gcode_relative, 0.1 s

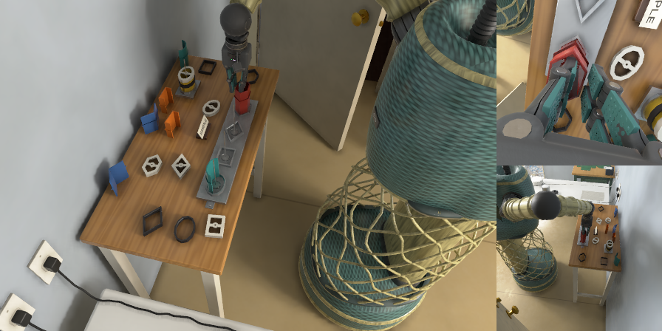R 574 -238 956, -2 1 -100, 97 -23 -2, 17. Base. Camera 539 725 1811, 0 -60 -80, -100 -1 1

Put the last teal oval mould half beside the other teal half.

G4 P0
